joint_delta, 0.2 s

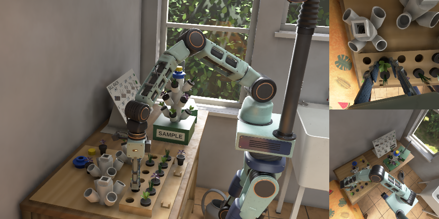R joints -19 56 35 87 -38 50 56, 449 378 86, 0 0 -100, 21 -98 0, 38. Torso joints 437. Base. Camera 131 1395 790, 20 -91 -36, -97 -23 5

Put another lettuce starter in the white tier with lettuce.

R498454492525498524505498 B500500500
